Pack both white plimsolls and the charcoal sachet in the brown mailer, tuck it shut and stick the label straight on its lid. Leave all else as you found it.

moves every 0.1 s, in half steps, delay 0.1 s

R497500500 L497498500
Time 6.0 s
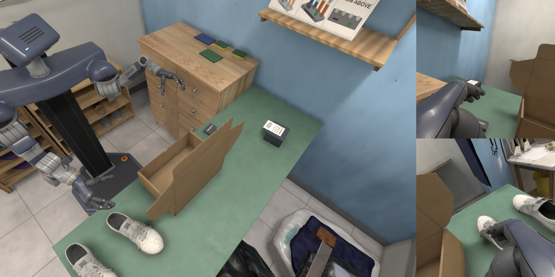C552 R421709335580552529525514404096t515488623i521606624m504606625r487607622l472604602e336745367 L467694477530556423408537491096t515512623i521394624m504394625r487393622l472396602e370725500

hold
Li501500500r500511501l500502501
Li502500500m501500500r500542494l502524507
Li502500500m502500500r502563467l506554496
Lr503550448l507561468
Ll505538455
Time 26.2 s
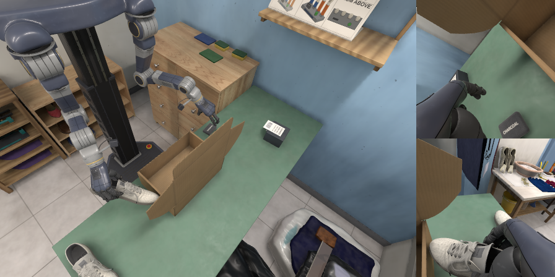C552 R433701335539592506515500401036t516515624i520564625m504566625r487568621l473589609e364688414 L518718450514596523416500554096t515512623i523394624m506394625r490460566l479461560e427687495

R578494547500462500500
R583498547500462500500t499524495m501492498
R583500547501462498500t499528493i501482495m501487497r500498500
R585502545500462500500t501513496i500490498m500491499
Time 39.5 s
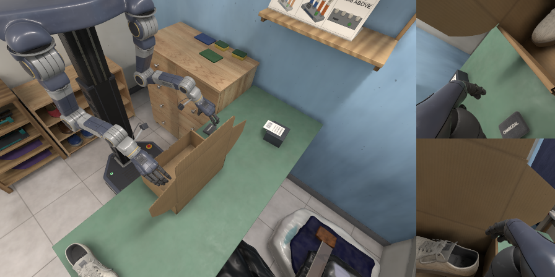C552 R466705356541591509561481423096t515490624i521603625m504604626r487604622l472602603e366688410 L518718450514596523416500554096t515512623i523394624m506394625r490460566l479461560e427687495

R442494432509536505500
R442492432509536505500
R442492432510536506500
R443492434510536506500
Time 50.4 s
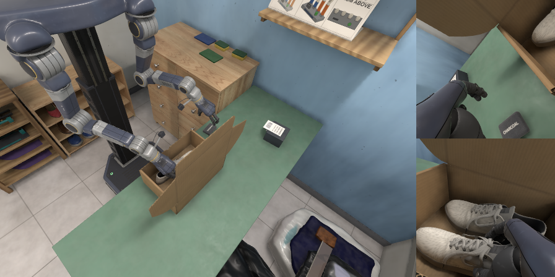C552 R479740383528590532575500434036t516521625i521575625m503569626r487570621l473588610e369689407 L518718450514596523416500554084t515502624i523402625m506404625r490460566l479461560e427687495

R497494500t500498500i500503500m500503500r500504500l500504499 Lt500497500i500503500m500502500
R497494500t500497500i500503500m500504500r500505500 Lt500499500i500502500
R497494497t500488500i500512500m500514500r500512500l499511496
R497494497t500478499i501523499m500520499r500519500l499513494
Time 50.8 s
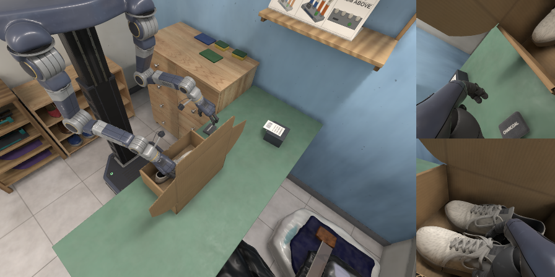C552 R479739383528590532575500434044t515518625i520580625m503573626r487575621l473590609e369689407 L518718450514596523416500554079t515500624i524406626m506406625r490460566l479461560e427687495

R496492499t500482499i501523498m500519499r500518500
R491482495t500491499i500509499l500507496
R488468490t500499500i500496500m501506499 L499502502
R484452484i500492501m501503500l499503498 L500512503
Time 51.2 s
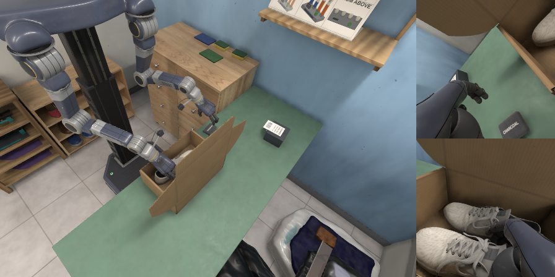C552 R477735382528590532575500434083t515499624i521599625m504595625r487595622l473600604e368689408 L518718450515596523416500554079t515500624i524406626m506406625r490460566l479461560e427687495

R480438478500498500500m501500500l499501500 L504526508
R475422474m500499500l499500500 L510552516
R472412471l500498501 L513574522500502500500
R470408467l500496502 L512574520
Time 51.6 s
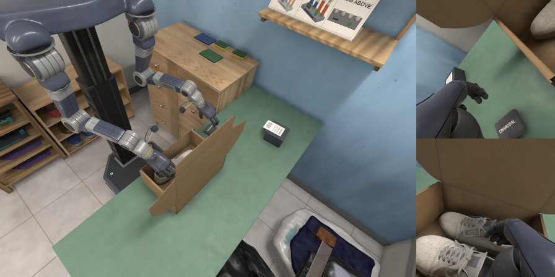C552 R472719376528590532575500434080t515499624i521595625m504595625r487595622l472600605e368689408 L521729453514596523416499554079t515500624i524406626m506406625r490460566l479461560e425687495

R468406460500500500500 L510560516
R463412451 L507534511
R460418442499500502500 L502512504
R458424435 L499502502
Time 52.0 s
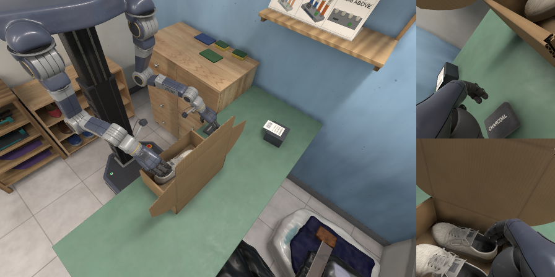C552 R466702367528591532575500434080t515499624i521595625m504595625r487595622l472596606e371689407 L522738456514596523416499555079t515500624i524406626m506406625r490460566l479461560e425687495

R456428431499500502500
R454428430
R454428430499498502500
R456432434497498503500
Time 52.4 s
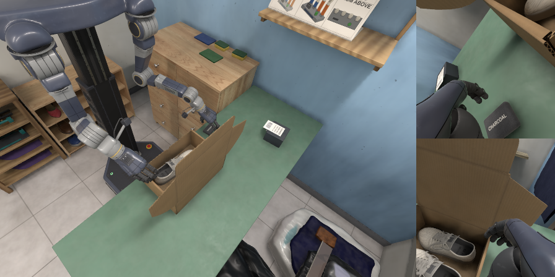C552 R456686352527591531575500434080t515499624i521595625m504595625r487595622l472596607e379688399 L522738456515596523416500555079t515500624i524406626m506406625r490460566l479461560e425687495

R459438440
R469452456
R479468472
R490484487499500502500
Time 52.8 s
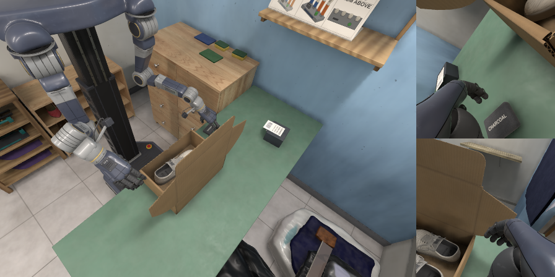C552 R448674340526592530576500435080t515499624i521595625m504595625r487595622l472596607e387684387 L522738456515596523416500555079t515500624i524406626m506406625r490460566l479461560e425687495

hold
hold
hold
hold
L500510503t500495500i500503500m500504500
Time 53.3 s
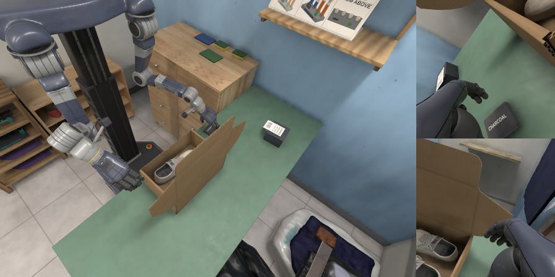C552 R448673339525592530576500435080t515499624i521595625m504595625r487595622l472596607e389683385 L522738456515596523416500555079t515500624i524406626m506406625r490460566l479461560e425687495

L502522507t500494500i500504500m500505500
L505532510t500494500i500504500m500505500
L507538511t500494500i500504500m500505500
L505534510t500495500i500504500m500505500
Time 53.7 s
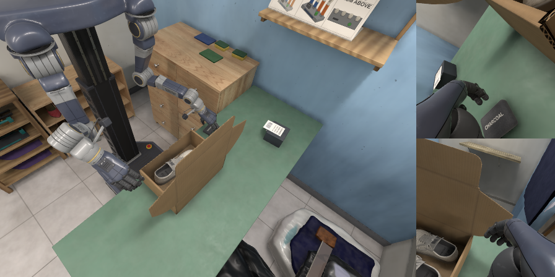C552 R448673339525592530576500435080t515499624i521595625m504595625r487595622l472596607e389683385 L523744457514596523416499555068t515494624i524410626m506411625r490460566l479461560e426687495

L502526507t500495500i500504500m500505500
L499514504t500495500i500504500m500505500
Li500504500m501505500
L499500502t500496500i500505500m501505500
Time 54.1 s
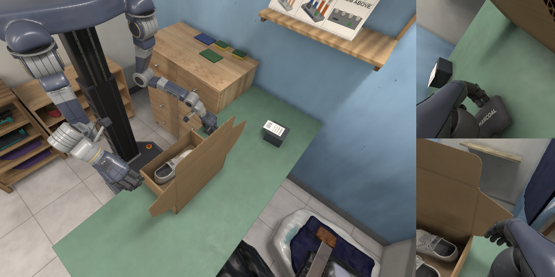C552 R448673339525592530576500435080t515499624i521595625m504595625r487595622l472596607e389683385 L524748458515596523416499555058t515488624i524414626m506417625r490460566l479461560e426687494

Lt500496500i500505500m500502500
Lt500501500i500505500m500499500
Li500505500m500499500
Lt500495500i500502500m500503500
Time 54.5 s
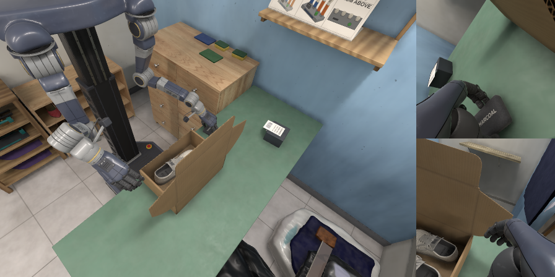C552 R448673339525592530576500435080t515499624i521595625m504595625r487595622l472596607e389683385 L524748458515596523416500555054t515488624i524420626m506418625r490460566l479461560e426687494

Lt500488499i499503500m500506499r500500497l500500498
Lt501483498i499505499m500508498
Lt501485498r500500497l501500497
Lt501485498i500508499m500508498r500500497
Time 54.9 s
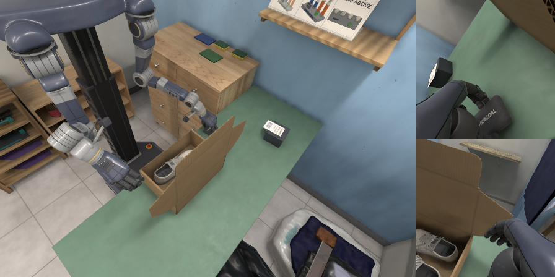C552 R448673339525592530576500435080t515499624i521595625m504595625r487595622l472596607e389683385 L524749458515596523416500555049t515485624i523420625m506420625r490460563l479461557e426687494

Lr500500497l501499497
Lr500500497
hold
L499496502r500499497l500500498
L499486502
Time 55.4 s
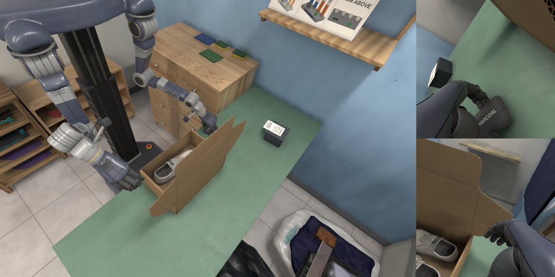C552 R448673339525592530576500435080t515499624i521595625m504595625r487595622l472596607e389683385 L524749458515596523416500555048t515484624i524421625m507421625r491460560l479460554e426687494

L498472499
L497448495r499499498l500499498
L494426485
L491412474
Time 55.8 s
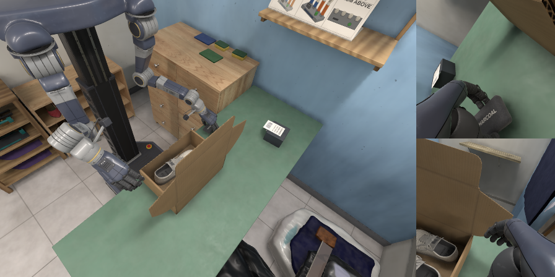C552 R448673339525592530576500435080t515499624i521595625m504595625r487595622l472596607e389683385 L524740457515596523416500554048t515484624i524421625m507421625r490459557l479460552e425687495

L488406464r500498499l500499499
L487406460
L485412456499498502500
L484430450499490502500
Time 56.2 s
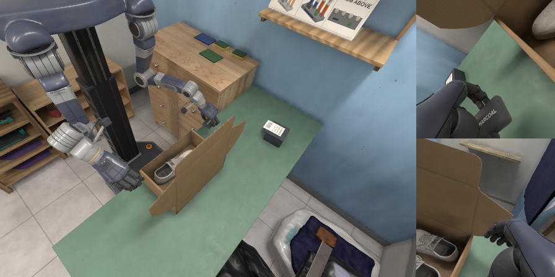C552 R448673339525592530576500435080t515499624i521595625m504595625r487595622l472596607e389683385 L521722450515596523416500555048t515484624i524421625m507421625r490457556l478458551e428688494

L486450446499482504500
L485468440496474507500
L483484436495468509500
L482490435496466507500
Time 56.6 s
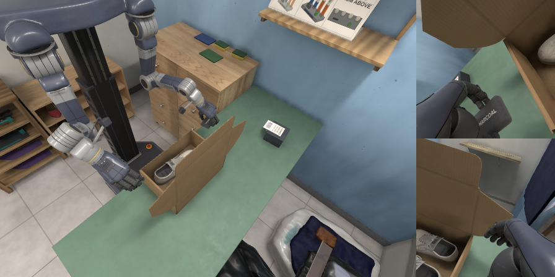C552 R448673339525592530576500435080t515499624i521595625m504595625r487595622l472596607e389683385 L518710436507597522409498541048t515484624i524421625m507421625r490457556l478458551e440689486

L482490435496464507500
L482492435495464509500
L482492435495466509500
L482494435494466508500
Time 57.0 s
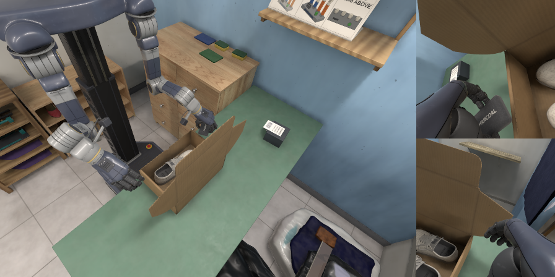C552 R448673339525592529576500435080t515499624i521595625m504595625r487595622l472596607e389683385 L514709423497598521402493518048t515484624i524421625m507421625r490457556l478458551e448687477

L482498435495470506500
L478510437498478506500
L476524438496484505500
L478534439
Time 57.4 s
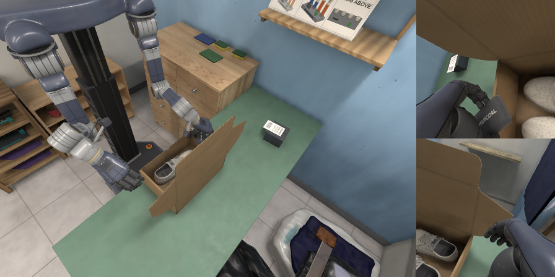C552 R448673339525592530576500435080t515499624i521595625m504595625r487595622l472596607e389683385 L509710408488598516401488496048t515484624i524421625m507421625r490457556l478458551e454683465

L478538445
L482532459500500500500
L488520474
L493508489
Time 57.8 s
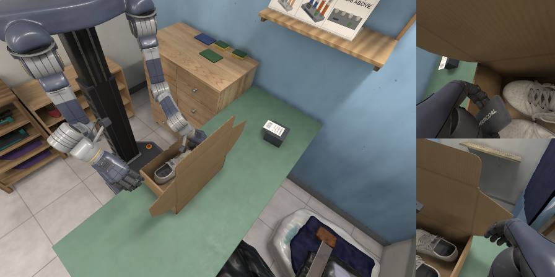C552 R448673339525592530576500435080t515499624i521595625m504595625r487595622l472596607e389683385 L505718396486598515401487492048t515484624i524421625m507421625r490457556l478458551e455681458

hold
hold
L500498503
hold
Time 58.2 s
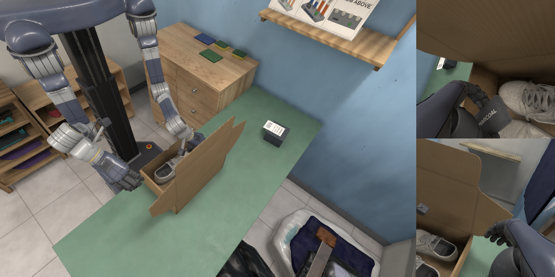C552 R448673339525592530576500435080t515499624i521595625m504595625r487595622l472596607e389683385 L504719395486598515401487492048t515484624i524421625m507421625r490457556l478458551e455680457

hold
L500498503
hold
L500498503
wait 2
L499512502
L499526502
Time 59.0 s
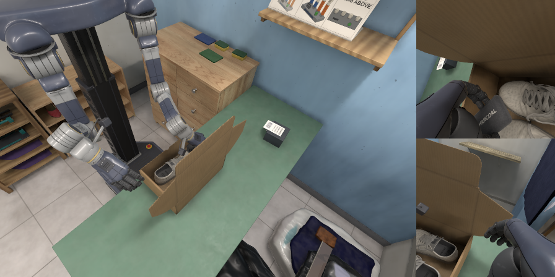C552 R448673339525592530576500435080t515499624i521595625m504595625r487595622l472596607e389683385 L504719395486598515401487492048t515484624i524421625m507421625r490457556l478458551e455680457

L499544502
L500556503
L499552504
L499540502
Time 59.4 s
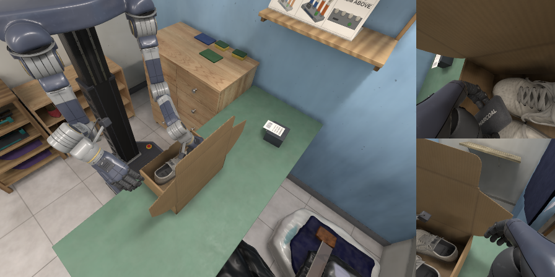C552 R448673339525592530576500435080t515499624i521595625m504595625r487595622l472596607e389683385 L504730395486598515401487492048t515484624i524421625m507421625r490457556l478458551e454681458

L499526502
L499514502
hold
hold
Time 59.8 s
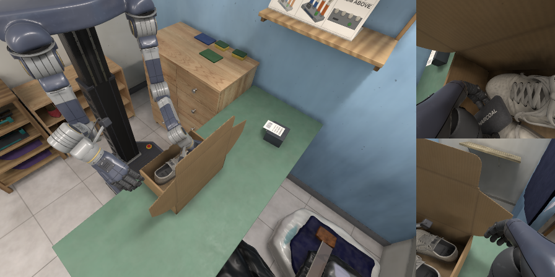C552 R448673339525592530576500435080t515499624i521595625m504595625r487595622l472596607e389683385 L504735395486598515401487492048t516484624i524421625m507421625r490457556l478458551e454681459

Lt502485498m499507500
hold
Rt500506500i500495500m500495500r500496500l500497501 Lt501489499i499505500m500505500
R500496497i500494500r500495500l500496502 Lt500496500i500502500m500502499
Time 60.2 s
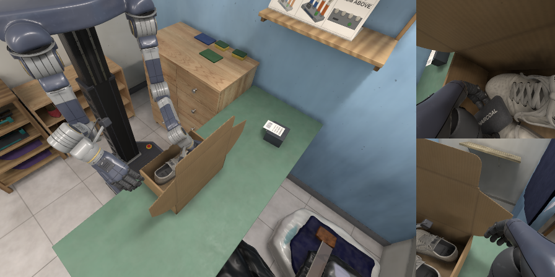C552 R448673339525592530576500435080t515499624i521595625m504595625r487595622l472596607e389683385 L504735395486598515401487492048t516484624i524421625m506421625r490457556l478458551e454681459

R502492491t500506500i500494500m500495500r500495500 Lt500501500i500499500m500499499
R504488483t500502500i500498500m500499500r500495500l501495502 L499496502t500502500i500498500m500498499
R505484475t500510500i500495500m500497500 Lt500503500i500497500m500497500
R506482471t500502500i500498500 L500490503t500504500i500496500m500496500
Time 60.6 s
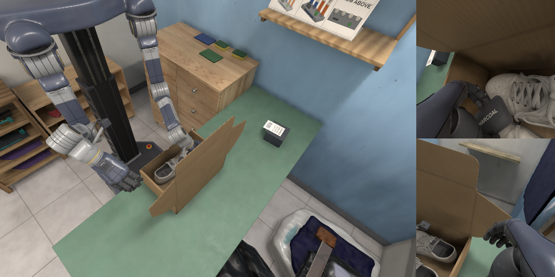C552 R449671336525592530576500435068t515506624i521588625m504589625r487588622l472590609e391681382 L504734395486598515401487492053t516487624i524419626m506419625r490457556l478458551e454681459

R507482470t500507500i500495500l500499500 L500482503t499506500i500495500m500495500r500502504l500501504
R507480470t500497500i500501500l500501500 L500466503t499504500i500497500m500497500l500501503
R507480470i500501500l500501500 L499446504r500502507l501502505
R507480470 L500426513r500500504l500500503
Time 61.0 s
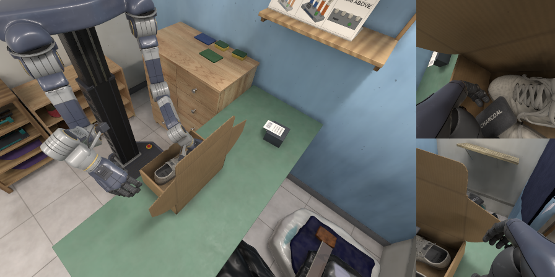C552 R450667328525592530576500435061t515510624i521585625m504587625r487587622l473587610e394677375 L504729395486598515401487493063t515492625i524414626m506414625r490459559l478459554e454681459

R507480470 L503414521r500500504l500500503
R507480470 L504406529l500500502
R507482470498498499500 L506402534r500500502
R508482472 L513408537496504502500r500500502l500500501
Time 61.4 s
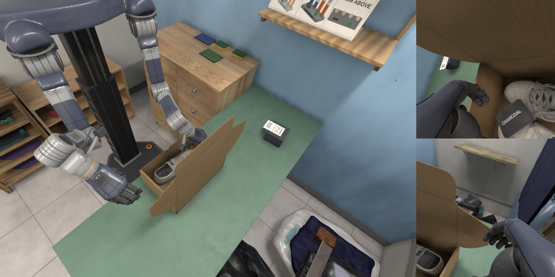C552 R452664322525592530576500435063t515508624i521586625m504587625r487587622l473589609e397673370 L505712399487598514401488493063t515493625i524414626m506414625r490459564l478460557e455681459

R507484477500500500500 L524418536492510501500l500500501
R504488485 L537430537486518501500r500501501
R502494494 L549440539482524503500
R500496500 L556446539479528503500
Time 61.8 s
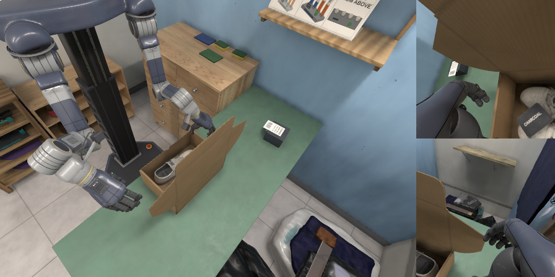C552 R453661316525592530576501435063t515508624i521586625m504587625r487587622l473589609e398669366 L510694406487599509401487501063t515493625i524414626m506414625r490459566l478460559e458681460

L557448538477528502500l501501501
L557448538477528502500
L558448536476528501500
L558448536476528501500
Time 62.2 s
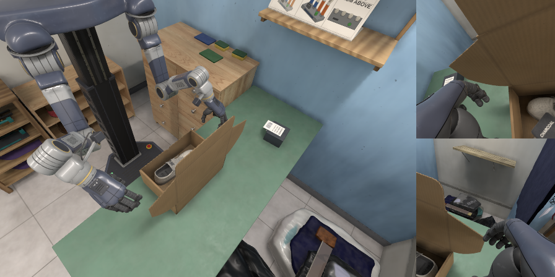C552 R454661316525592530576500435063t515508624i521586625m504587625r487587622l473589609e398669366 L523682413485599495404487524063t515493625i524414626m506414625r490460566l479461559e463680463

L557450538477528502500
L557450538477528502500
L558450536476528503500
L556452537477528502500
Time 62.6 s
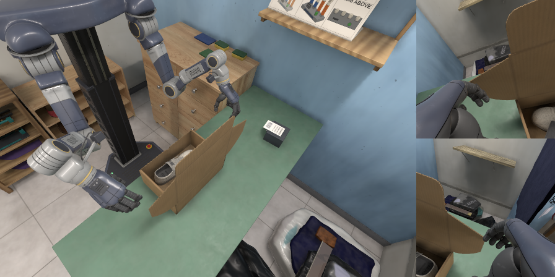C552 R454661316525592530576500435063t515508624i521586625m504587625r487587622l473589609e398669366 L536671420481597482412492546063t515493625i524414626m506414625r490460566l479461560e473675463

L551456533479524500500
L537466524484518500500
L523478517490512502500
L509490508
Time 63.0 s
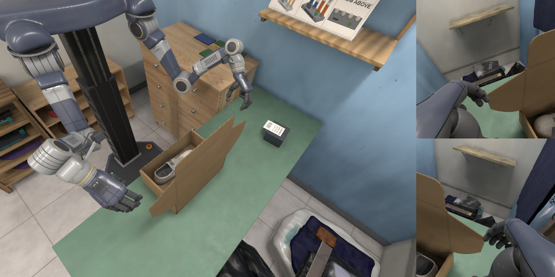C552 R454661316525592530576500435063t515508624i521586625m504587625r487587622l473589609e398669366 L548661427475592471423499564063t515493625i524414626m506414625r490460566l479461560e486666464

L500496503
hold
hold
hold
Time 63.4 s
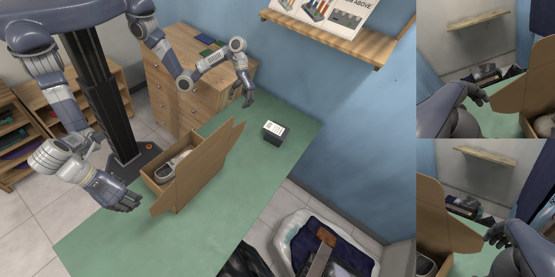C552 R454661316525592530576500435063t515508624i521586625m504587625r487587622l473589609e398669366 L548661427474592470423499564063t515493625i524414626m506414625r490460566l479461560e487666465

hold
L497500500
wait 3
R513500490t500506500i500494500m500495500r500495500l500497500 L509500486t500496500i500504500m500505501
R531504479 L523502470498502499500
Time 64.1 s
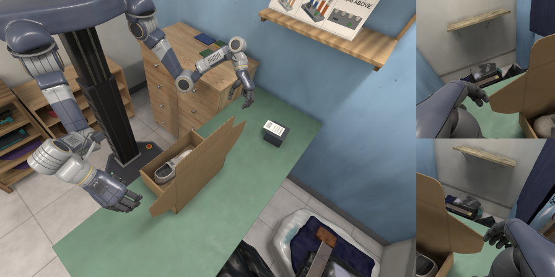C552 R454661316525592530576500435063t515508624i521586625m504587625r487587622l473589609e398669366 L548661427474592470423499564063t515493625i524414626m506414625r490460566l479461560e487666464

R550508466i500495500m500495500r500495500l500496500 L539506451t500496500i500504500m500505500
R562512458500502500500t500504500i500495500m500495500r500495500l500496500 L548510441t500496500i500505500m500506500
R551524470t500504500i500495500m500495500r500495500l500496500 L541520448t500496500i500505500m500505500
R533536486t500504500i500495500m500495500r500495500l500497500 L524532463t500496500i500505500m500505500
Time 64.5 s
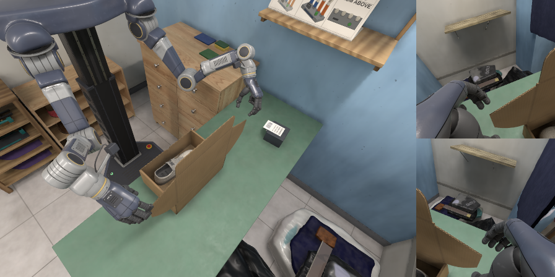C552 R466663308525592530576501435049t515515624i521578625m504580625r487580622l473583610e402664362 L557663416474592470424500565051t515487625i524420626m506422626r490460566l479461560e490661461

R517542501t500504500i500495500m500496500r500495500l500497500 L504540477t500496500i500506500m500506500
R510544513t500504500i500495500m500496500r500495500l500497500 L489546485t500496500i500506500m500506500
R509542518i500495500m500496500r500495500l500497500 L485544490t500496500i500506500m500505500
R510536513t500503500i500496500m500496500r500495500l500497500 L488538490t500495500i500506500m500506500
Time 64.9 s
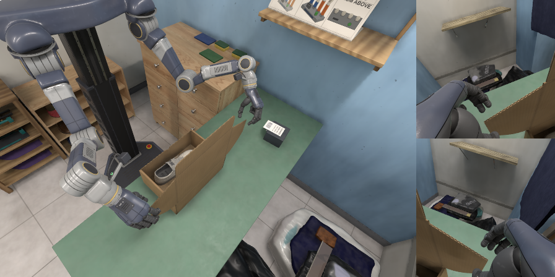C552 R470673308525592530576501435039t515520624i521572625m504574625r487573622l473579609e402666365 L558673411474592470424500565039t515483625i524428626m506429626r490460566l479461560e488663460

R505522507t500504500i500496500m500496500r500495500l500497500 L491524492500500500500t500495500i500506500m500506500
R500508503i500496500m500496500r500495500l500497500 L495510496t500495500i500506500m500506500
Rt500504500i500496500m500496500r500495500l500496500 L497502500t500495500i500506500m500506500
R497498503t499504500i500496500m500496500r500495500l500496500 Lt500495500i500507500m500506500
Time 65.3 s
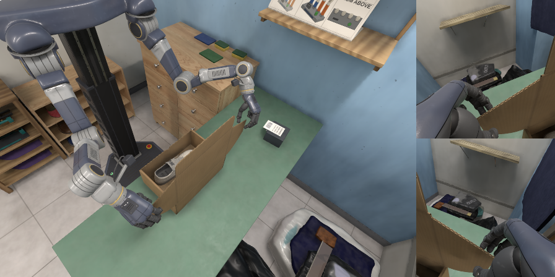C552 R471677309525592530576500435028t516524624i521566625m504568625r487566622l473574609e402668367 L557677409474592470424500565024t515476625i524436626m506437626r490460566l479461560e485666461

Rt499504500i500495500m500496500r500495500l500496500 Lt500495500i500507500m500506500
Rt500504500i500495500m500496500r500495500l500496500 Lt500494500i500507500m500506500
Rt500504500i500495500m500496500r500495500l500495500 Lt500494500i500507500m500506500
Rt500504500i500495500m500496500r500495500l500495500 Lt500494500i500507500m500506500
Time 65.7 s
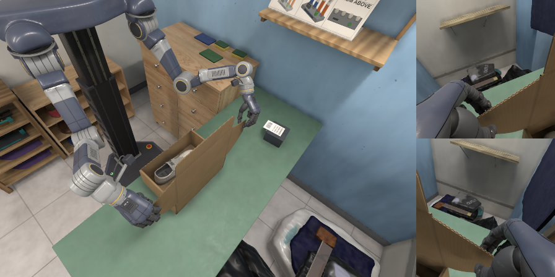C552 R471677310525592530576500435018t515529624i521560625m505563625r487560622l473569610e402668367 L557677409474592470424500565010t515469625i524445626m506445626r490460566l479461560e485666461

Rt500504500i500495500m499496500r500495500l500495500 Lt500494499m500505499
Rt500504500i500495500m499496500r500495500l500494500 Lt500494500
Rt500504500i500495500m500496500r500495500l500494500 Lt500495500
Rt500505500i500495500m500495500r500496500l500494500 Lt500495498i499505498m500503498
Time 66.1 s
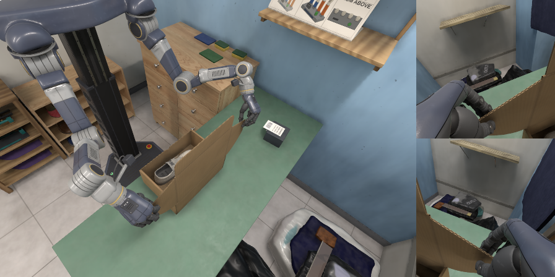C552 R471677310525592530576500435009t515533624i521555626m504559625r487554622l472563610e402668367 L557677409474592470424500565001t515464625i524448626m506448625r490460566l479461560e485666461

Rt500505500m500495500l500494500 Lt501486494i497511496m499508496r500500498l500499498
Rt500505500m500495500l500494500 Lt503476489i495515494m498512493r500500497
Rt500500499m500495500l500495500 Lt503473488i495515493m498513493r500500497l501500497
Rt501510496i499492497m500499499r500496500l500493500 Lr500500497l501500498
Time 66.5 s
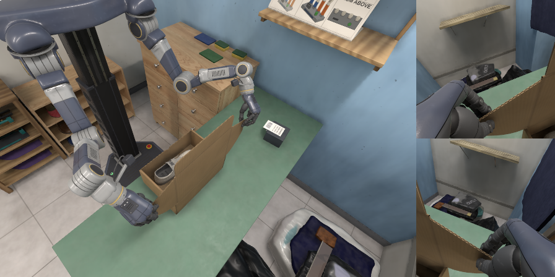C552 R471677309525592530576500435001t515537625i521552626m504553625r487551622l472555610e402668367 L557677409474592470424500565000t514463624i521451625m503451624r490460564l479460558e485666461

Rt502520492i499487495m501497498 Lr500500497l501500498
Rt503528487i498484492m501496496 Lr500500497l500500498
Rt503527488i498484492 Lm497511494r500500497l500500498
Ri496483492m500494497
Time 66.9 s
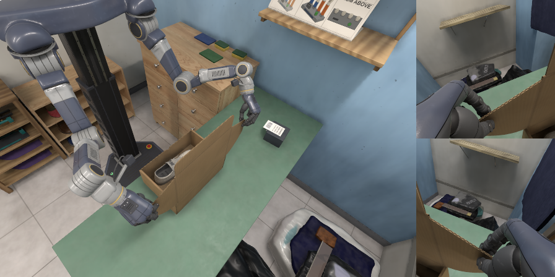C552 R471677309525592530576501435000t516539624i525551626m505552624r487548622l472549610e402668367 L557677409474592470424500565000t515463624i521451625m508451624r490460561l479460555e485666461

Lr500499497l500499498
Ri495482492
Rt502524489r500499499
L500498503r499499499l500499498
R496498505500502500500 L496498505500498500500
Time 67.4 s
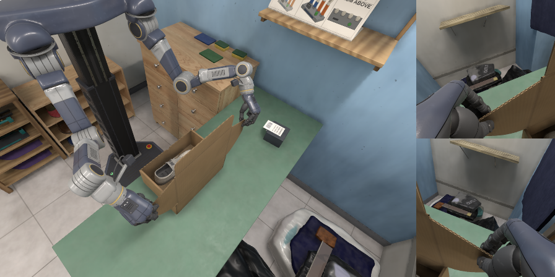C552 R471677309525592530576500435000t516540623i522552626m504553625r487548622l472549610e402668367 L557677409474592470424500565000t514463624i521451625m503451625r491459557l479459553e485666461

R492498509500508500500 L492498509502492501500
R487498515503516503500 L484498513503482503500t503473488r500498499
R481498523505526504500 L475498518503474505500
R477498530505532504500 L468498520503468505500
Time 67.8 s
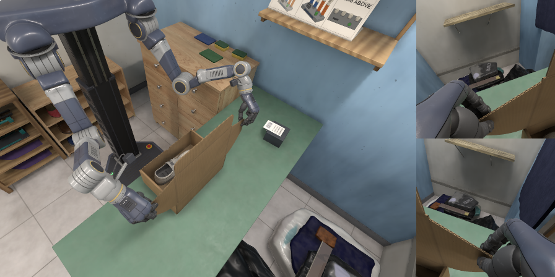C552 R470677311527592529571501430000t516540624i522552626m504553625r487547621l472549610e401670370 L556677410476592469420499560000t513463624i521451625m503451625r490458557l478458551e483668461

R475498536506534505500 L463498519503466505500
R476498540507536504500 L457498516502464507500
R481498541506536502500 L456498512501464508500
R485500545507536504500 L455498507501464508500
